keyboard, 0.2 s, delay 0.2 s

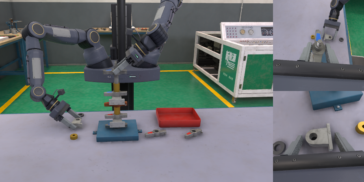R -288 532 1051, 76 64 -5, -7 0 -100, 82. L -84 254 984, -76 65 -7, -9 0 100, 33. Base. Camera 548, 0 33 94, 100 0 0

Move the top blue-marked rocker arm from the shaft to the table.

R> a2 r13 x32 L> d8 r30 s2 x33
